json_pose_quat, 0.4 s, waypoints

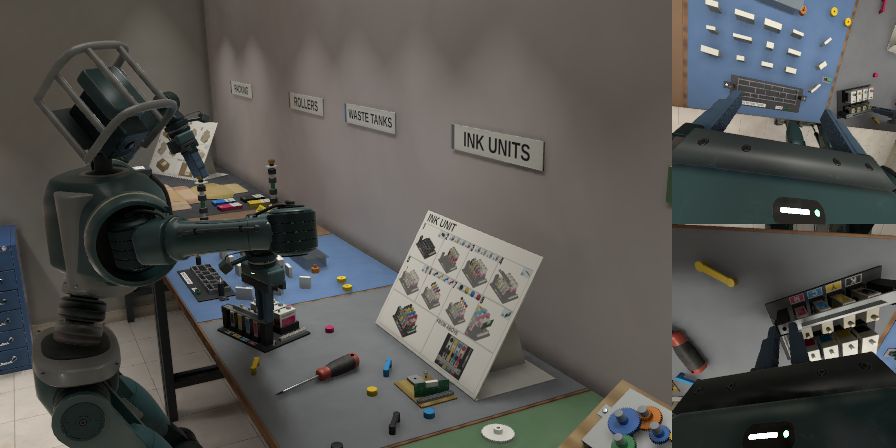R 326 -118 76, 0 1 -100, -27 96 1, 15. L 316 387 319, 33 -16 -93, -2 -99 16, 110. Base. Camera -112 -1585 703, 38 89 -27, 92 -40 -4
{"right": {"position": [0.326, -0.118, 0.076], "rotation": [0.001, 0.134, -0.991, -0.005], "gripper": 0.015}, "left": {"position": [0.316, 0.387, 0.319], "rotation": [0.080, 0.983, 0.001, 0.165], "gripper": 0.110}, "base": [0.000, 0.000, 0.000]}

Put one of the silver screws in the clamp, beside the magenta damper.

{"right": {"rotation": [0.002, 0.462, -0.887, -0.005]}, "left": {"rotation": [0.080, 0.983, 0.000, 0.167]}}
